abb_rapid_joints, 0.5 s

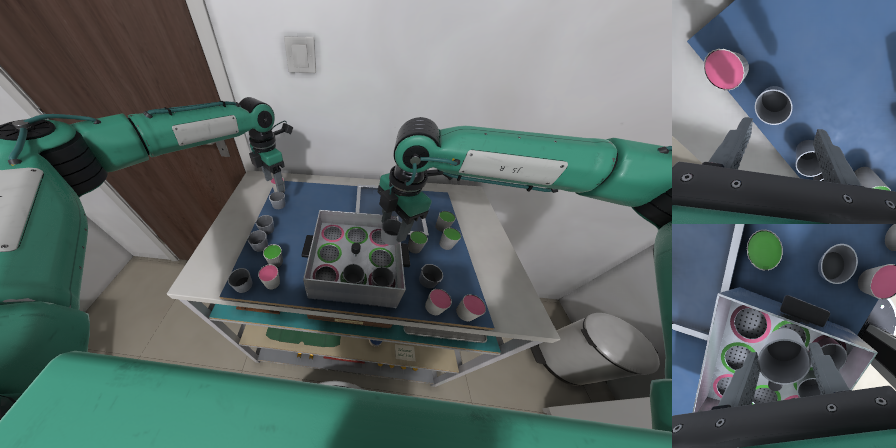R joints 97 33 -92 113 -84 90 -41, 502 -88 168, 0 0 -100, -86 -51 0, 54. L joints 98 39 -103 78 98 -83 -6, 696 273 124, -1 -2 -100, -70 -72 2, 67. Torso joints 657. Base. Camera 136 10 566, 67 7 -74, 11 -99 0
T_ROB_R: MoveAbsJ [97.2,32.7,-91.9,113.2,-83.9,89.6,-40.7], vmax, fine, tool0;
T_ROB_R: g_MoveTo 53.5;
T_ROB_L: MoveAbsJ [97.8,39.0,-103.1,78.3,98.5,-82.9,-6.0], vmax, fine, tool0;
T_ROB_L: g_MoveTo 67.3;
Set_torso [656.5];
Set_base [0.0,0.0,0.0];

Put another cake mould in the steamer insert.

T_ROB_R: MoveAbsJ [96.3,31.1,-92.4,115.3,-84.9,88.6,-35.7], vmax, fine, tool0;
T_ROB_R: g_MoveTo 49.5;
T_ROB_L: MoveAbsJ [95.9,38.6,-103.8,75.7,97.4,-80.7,-8.8], vmax, fine, tool0;
Set_base [-0.1,0.2,0.0];
